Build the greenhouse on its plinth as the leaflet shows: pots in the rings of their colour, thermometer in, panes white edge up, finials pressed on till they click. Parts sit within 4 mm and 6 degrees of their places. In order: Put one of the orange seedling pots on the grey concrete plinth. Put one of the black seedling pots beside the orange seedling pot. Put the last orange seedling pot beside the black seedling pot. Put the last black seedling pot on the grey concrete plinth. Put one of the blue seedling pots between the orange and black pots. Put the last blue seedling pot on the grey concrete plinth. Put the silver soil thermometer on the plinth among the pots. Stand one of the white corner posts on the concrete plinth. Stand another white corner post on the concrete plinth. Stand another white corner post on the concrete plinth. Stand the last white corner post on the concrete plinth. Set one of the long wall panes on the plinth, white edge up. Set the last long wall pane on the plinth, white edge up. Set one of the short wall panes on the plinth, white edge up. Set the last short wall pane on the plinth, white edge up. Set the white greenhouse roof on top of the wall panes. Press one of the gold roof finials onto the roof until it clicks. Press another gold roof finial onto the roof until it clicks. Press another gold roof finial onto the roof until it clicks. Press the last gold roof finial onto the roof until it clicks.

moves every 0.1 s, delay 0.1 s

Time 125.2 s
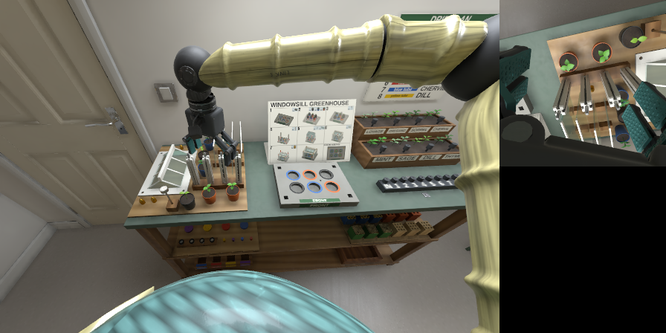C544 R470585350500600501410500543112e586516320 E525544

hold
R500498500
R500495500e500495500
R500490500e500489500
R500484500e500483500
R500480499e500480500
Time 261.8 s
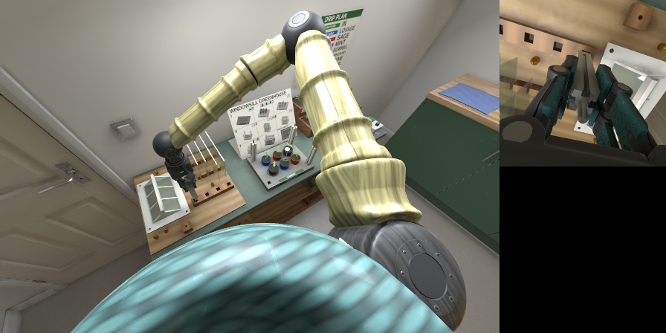C553 R436654346500600500414500449023e538540384 E475553

R551486514e558491497
R553491515e560495495
R553494515e560498493
R554496516500501499500e561500490
R554497515e561502487
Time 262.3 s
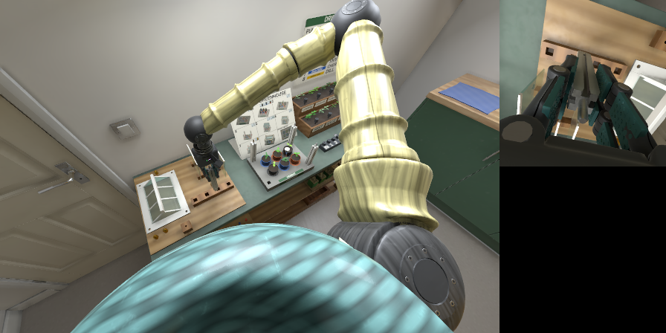C553 R464648354499600500413499450023e571537381 E475553

R556498515500501499500e563503483
R555499515e562507481
R554500516500501499500e562511478
R554502515e561512474
R555503515e560514470
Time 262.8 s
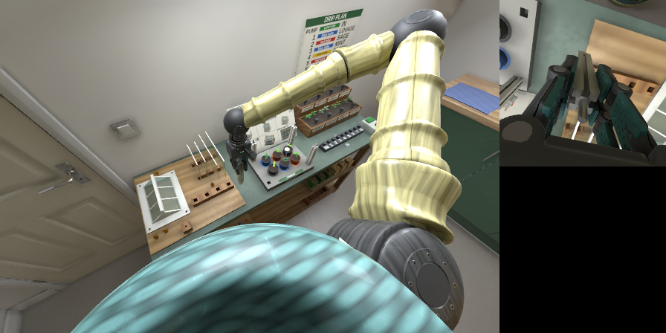C553 R493648362499600500412499452023e606542369 E475553

R553505515e556517469
R551508515500501499500e551520469
R542514512e541520474
R532517509e528518481
R518517505
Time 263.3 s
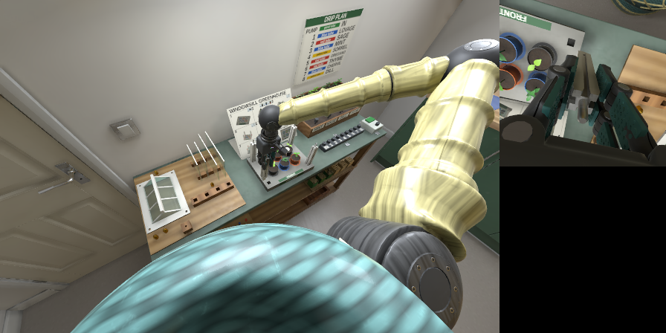C553 R518653369499600499412499453023e631552354 E475553

R506514502501500499500
R500508500
hold
hold
hold
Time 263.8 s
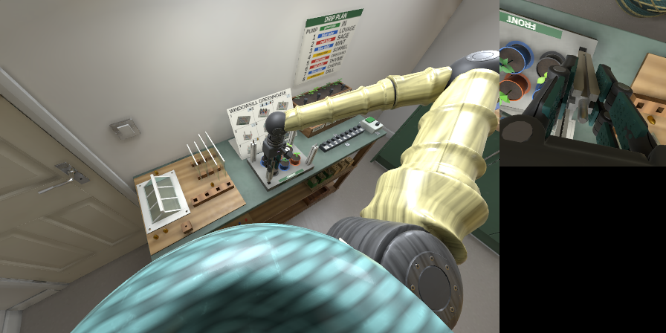C553 R522658370500600500412500453023e632553354 E475553

R501504499
R502509498499499500500
R501510498
R500508498
R500504499
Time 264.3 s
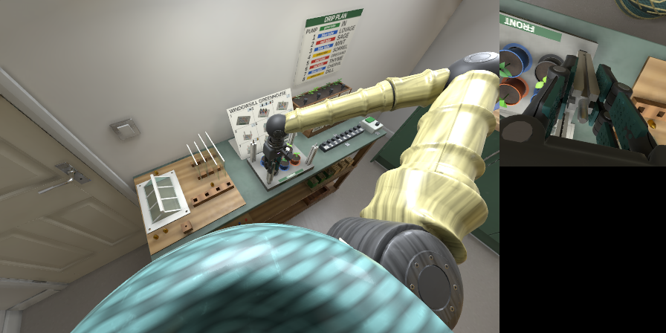C553 R522661370500600499412500452023e631554355 E475553

hold
hold
R499505500
R499510500
R499511499
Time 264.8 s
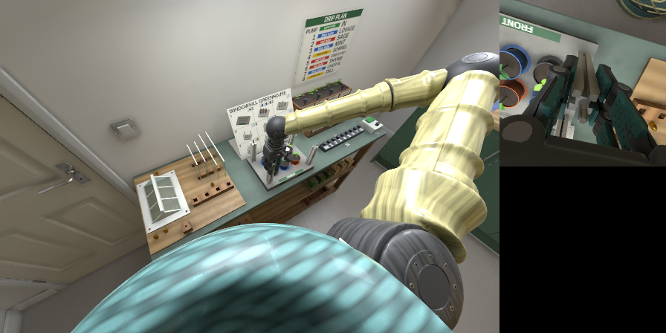C553 R522664370500600499412500452023e630555356 E475553

R500509499500500500514
R500505499
hold
hold
R499498500
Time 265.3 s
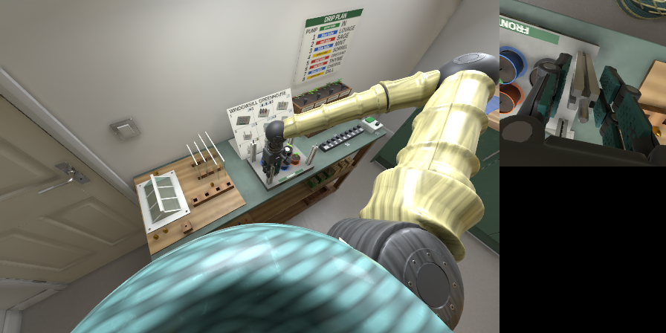C553 R523667369500600499412500452038e629555357 E475553

R499490500
R499480500e508498493
R498466500e510495490
R495456501e508489491
R484456505e493481502
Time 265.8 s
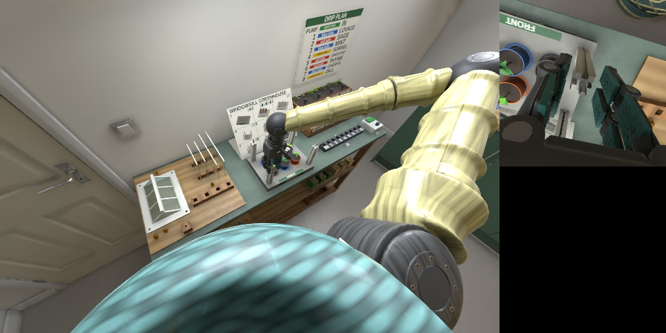C553 R522653370500600500412500452038e632553353 E475553

R470464509500500500506e475476515
R458478514e459475526
R451492517e448479532
R448503517500499500500e444483533
R448509516e443490531
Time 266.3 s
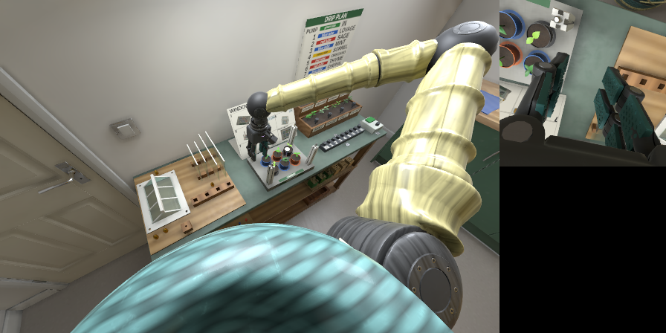C553 R500644377500600499413500451044e611541366 E475553

R448513516e442497529
R447516517e443499526
R448516517501499501500e444502522
R451516515e447507519
R458514513e456509515
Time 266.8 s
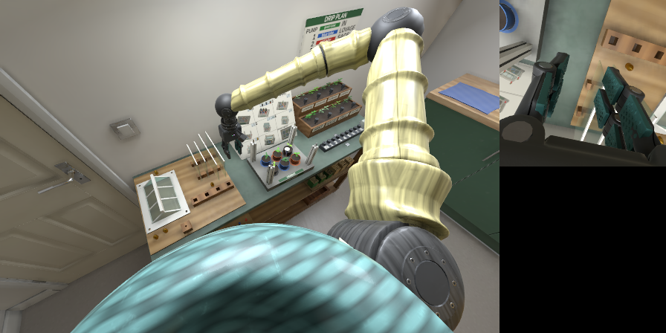C553 R473651386501600499413500450044e580541380 E475553

R465512512e464508511
R476508508
R484504505
R493502502
hold
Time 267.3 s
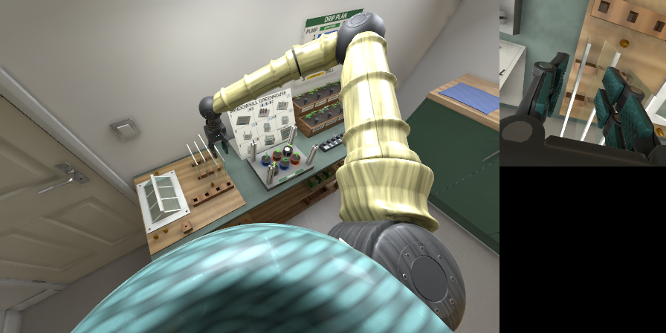C553 R461655390500600500413500450044e568543383 E475553

hold
R500500500
hold
R500500501
R501500501
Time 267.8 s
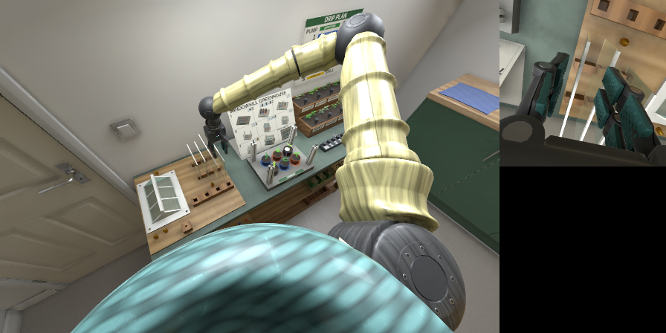C553 R461655390500600500413500450044e568543383 E475553

hold
hold
hold
R496500506500500500476
R492500513
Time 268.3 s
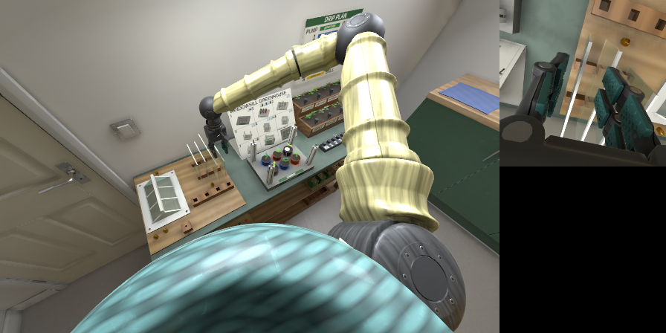C553 R461656391500600500413500450044e567543383 E475553

R487502523e491507503
R484503531499500501500e489511504
R483506532498500502500e488514505
R485508528499499503500e488515505
R489515518500499503500
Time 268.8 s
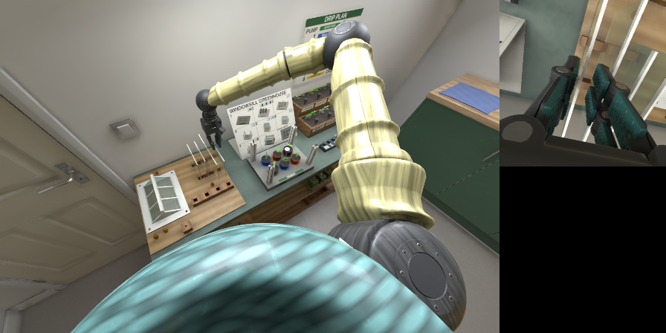C553 R453658406497600497413496450020e561549385 E475553

R493520509500500502500
R496524502500500501500
R498525500
R500520499e498512502
R500513499
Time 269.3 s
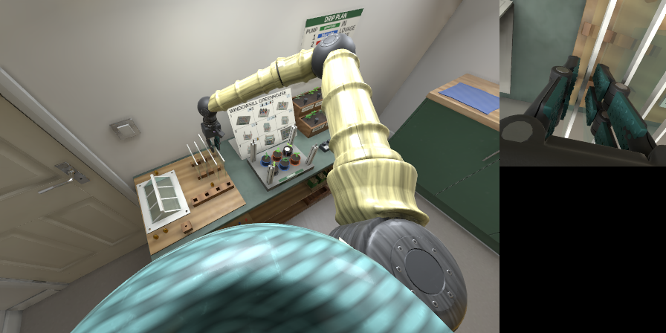C553 R451670408496600497414495450020e557556387 E475553

R500506499
hold
hold
R500499499500500500480
hold
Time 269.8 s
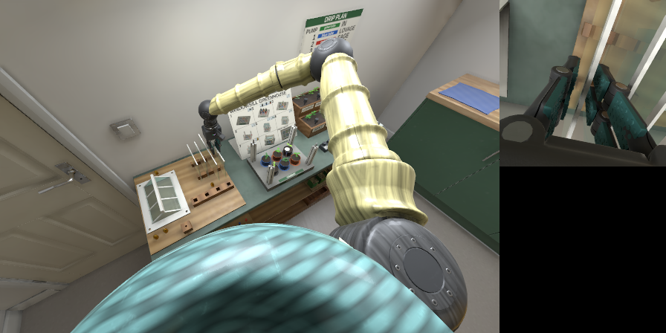C553 R451671408496600497414495450018e557557387 E475553

R500500500
hold
R499499500
R500491500
R500481500
R501465500e511483496
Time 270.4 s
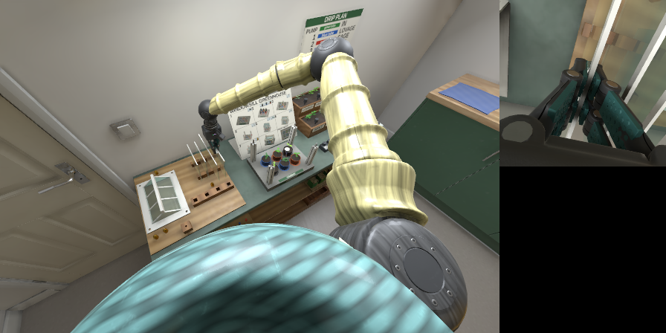C553 R451669408496600497414495450004e558554387 E475553

R503454499e514480495
R506448499500501500500e517475493
R509447498500502500500e519474492
R516448497500505500500e525474490
R523451495499509500500e530475488
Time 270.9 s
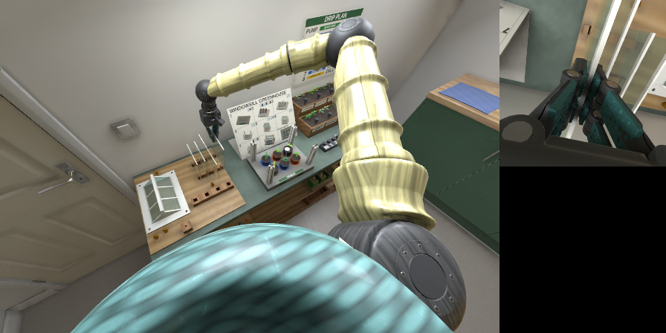C553 R455644408495600498413495452004e568542383 E475553

R530457495499513499500e534478486
R534463495499516499500e535481485
R534471495499518499500e535485485
R532479496499518499500e530490487
R530485497500518498500e528493488
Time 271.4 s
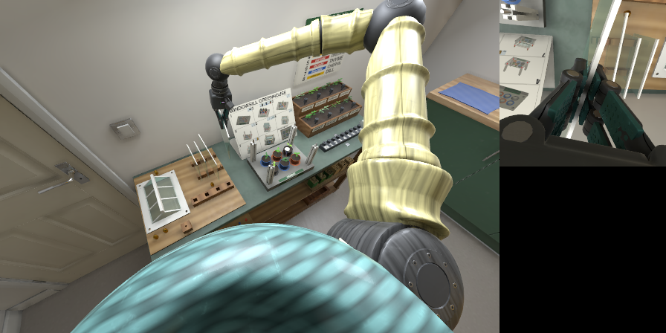C553 R471625405495600498403495477004e586532375 E475553

R530488499500519498500
R528491500499519499500
R527493500499519499500
R526495501500519499500
R525495503500518499500e521501490
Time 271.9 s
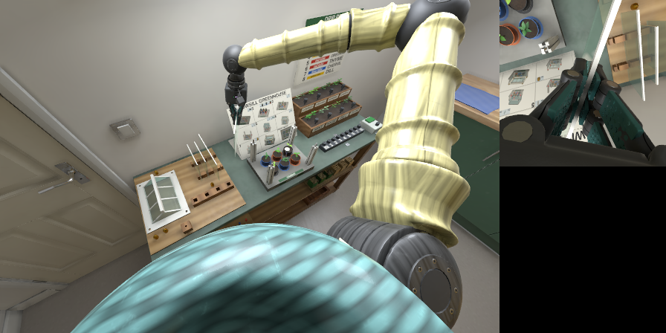C553 R487620405496600499401496512004e600530368 E475553

R524496504500518499500e519503491
R524497505500518499500e517502491
R524498505500518499500e518501490
R524498506499518499500e517502491
R524498507499519499500e516503491
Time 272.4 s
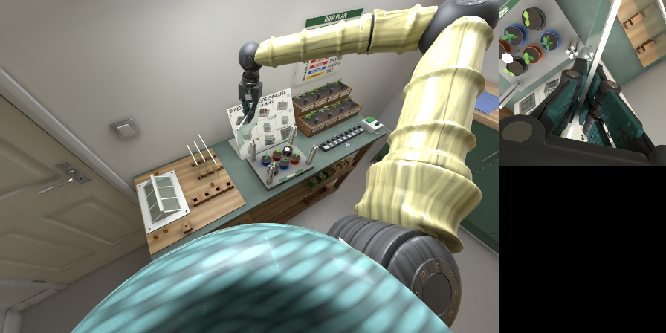C553 R500619407497600500411497545004e610531363 E475553

R525498509500519499500e515503491
R526498511500518498500e516504491
R527498512500518499500
R529500514500518499500
R531502516500518499500
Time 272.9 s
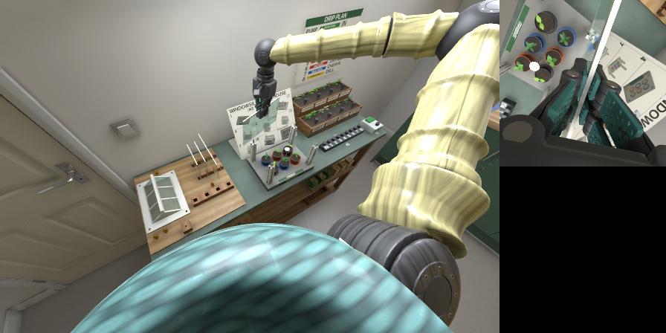C553 R514618413499600500431499573004e619534358 E475553

R532504518500517499500e515509492
R531508518500515499500e514511493
R524514514500510499500e509509496
R514519508e504509500
R505518502501501499500
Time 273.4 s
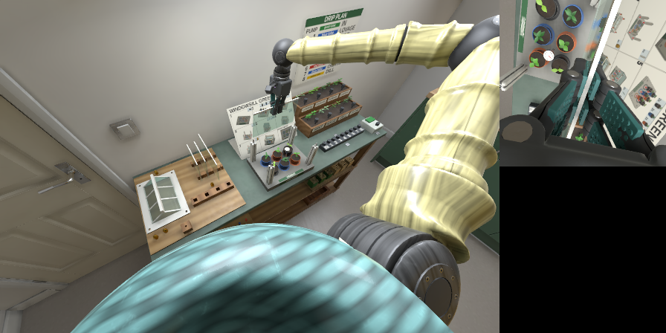C553 R529623422500600500452500588004e625539355 E475553

R501513500
R500505499
hold
R499499499
hold
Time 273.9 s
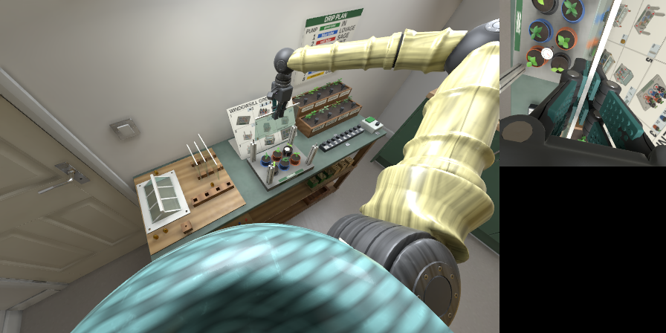C553 R531628422500600500452500588004e625540356 E475553

R498499499
hold
R498498499
R498498498
hold
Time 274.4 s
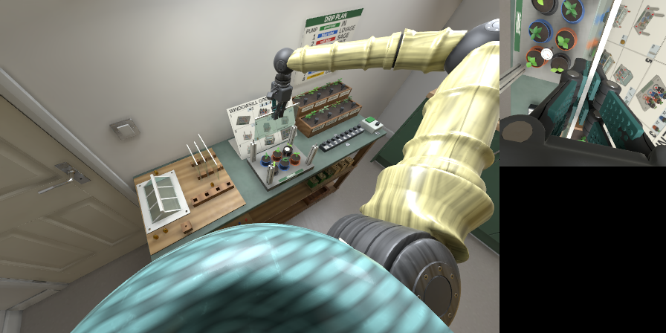C553 R530628422500600500452500588004e625539356 E475553

hold
hold
R500503499499500500500
R500507499
R500508499
R500506499
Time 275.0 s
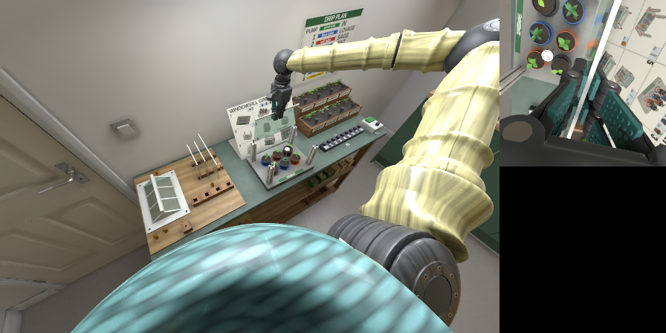C553 R530630422500600499452501588004e625540356 E475553

R500505499
R499505499
hold
hold
R500499499
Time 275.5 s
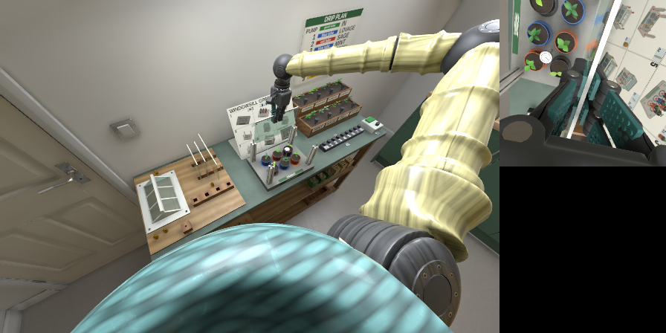C553 R530633422500600499452501588004e624540357 E475553

hold
hold
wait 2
R500499500
hold
hold
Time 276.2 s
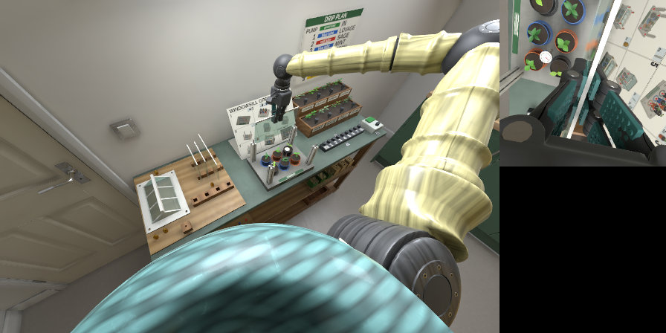C553 R531633422500600499452501588004e624541357 E475553

hold
R499507499
R499516499e498507504
R500527499e497511506
R501535500e495511507
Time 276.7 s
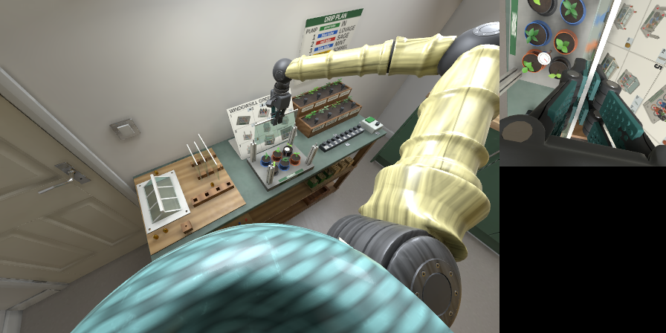C553 R531640422500600499452501588004e624543358 E475553

R500539500e492511509
R500538499e492512509
R500536499e493511508
R500532499e494510507
R499523499e494507506
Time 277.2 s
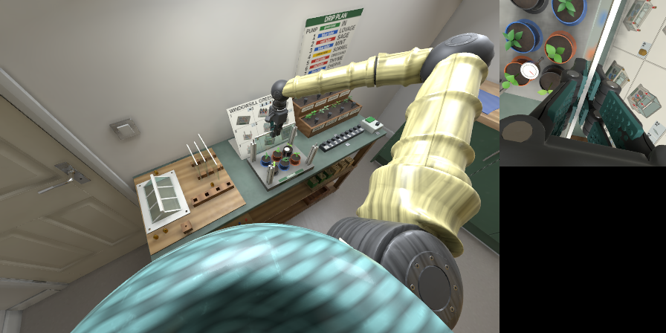C553 R531660422500600499452501588004e619549363 E475553

R499516499e496505504
R500511499
R500507499
R500503499
hold
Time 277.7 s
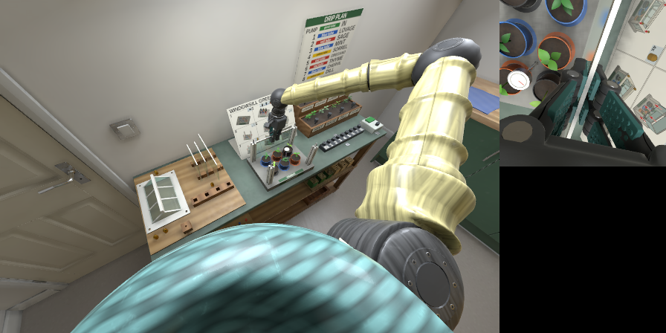C553 R530666422500600500452500588004e618550364 E475553

hold
R500502499500500499514
hold
hold
hold
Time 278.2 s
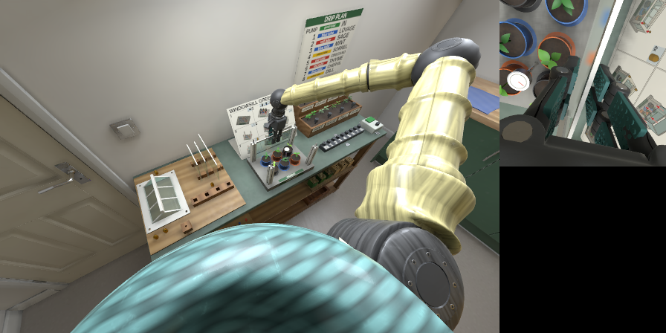C553 R531667422501600500452501588020e618550364 E475553

R499495499
R500486499
R499474499
R497462498e509490491
R487459494499497500500e503489495
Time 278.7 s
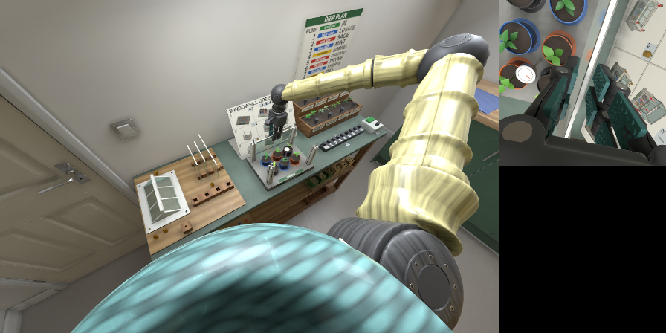C553 R530656422501600500452500588020e620547362 E475553

R473465488499491500500e492486502
R464474484500486500500e484485507
R463484482500483500500e481488509
R465489484500482500524e480490510
R468493485500481500500e479493511
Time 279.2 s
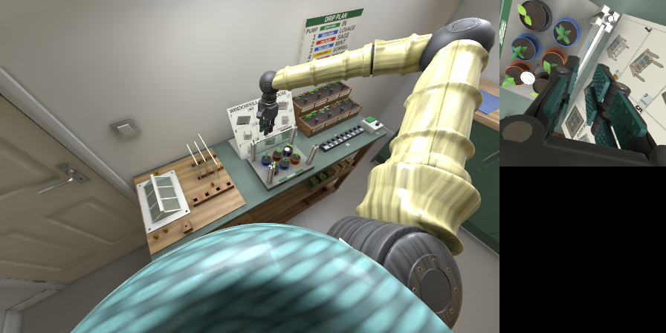C553 R514644414501600500432501573022e613540365 E475553

R470496486500481500500e481495510
R471498486499481501500
R471499486499481501500
R472499487500481500500
R473499487500481500500e481498509
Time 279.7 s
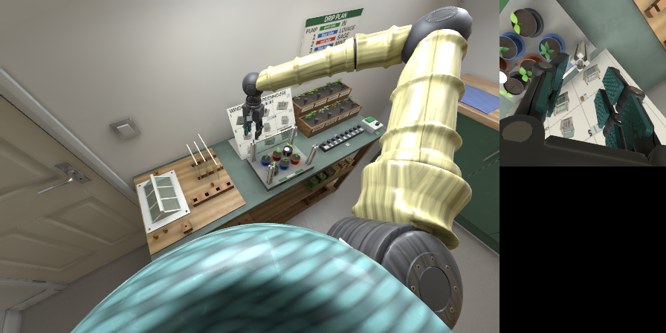C553 R499643407501600500410501544044e602537370 E475553

R474499487500481501500e483500508
R475501487500481501500e482500508
R474500488500481500500e480500509
R474501487500482500500
R473502487500482500500
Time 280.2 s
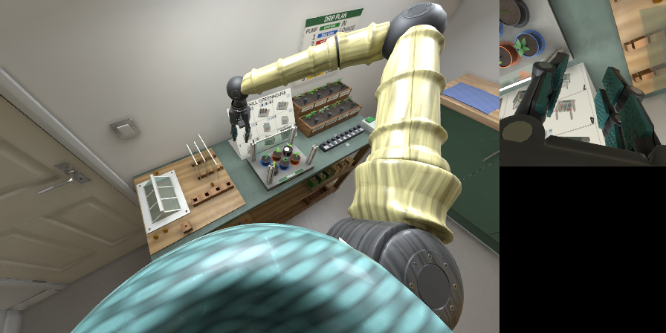C553 R485643400501600500401501511044e591537375 E475553

R473502487500481501500
R472501487500481501500e477502508
R472503486500481500500e477503508
R470505485500481500500e474501508
R468507484500481501500e470502508
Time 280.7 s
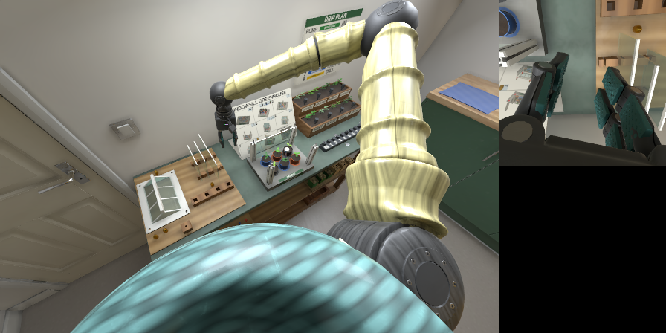C553 R470645393501600500403501475044e577537379 E475553

R465509483500482501500e467504509
R465513483500484500500e465507509
R468517485500487500500e466509508
R478519489500492500500e476510506
R489515494
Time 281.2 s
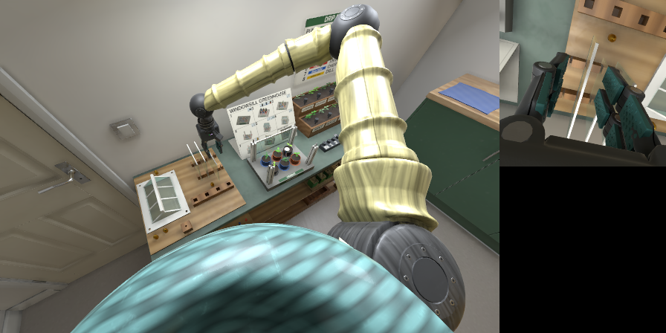C553 R454652385501600500413501450044e560540384 E475553

R497510497
hold
hold
hold
R499500500
hold
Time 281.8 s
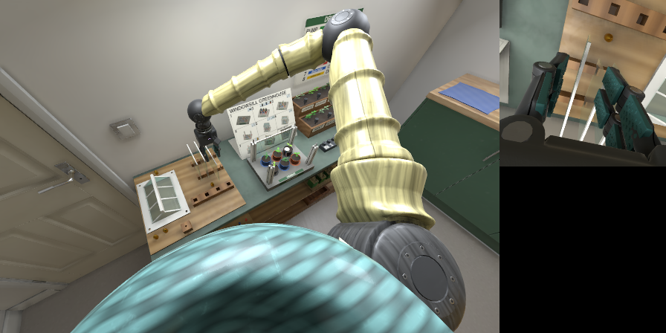C553 R452655385501600500413501450044e558542384 E475553

R500500501
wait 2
R500500500
hold
R500500501500500500476
R497500506
R493500513
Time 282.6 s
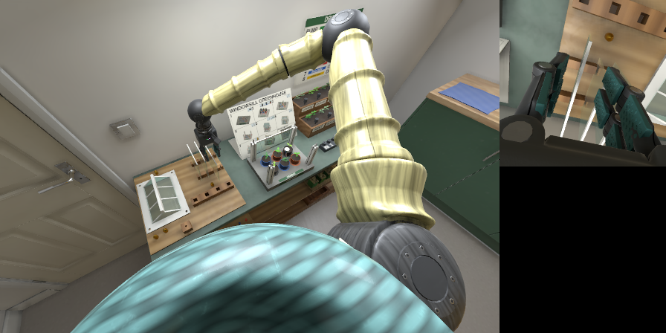C553 R453655386501600500413501450032e558542384 E475553

R487501523499500501500e493509503
R484503530499500502500e492513504
R484507532499500503500e491515504
R485509528499500504500e490516504
R489515518499500503500e492517504
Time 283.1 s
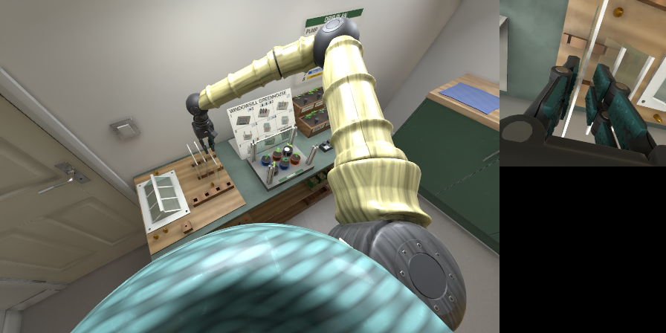C553 R445657399498600498413497450020e553548386 E475553

R493519509
R497524502
R498525499
R499521498e497513502
R500513499e501509501
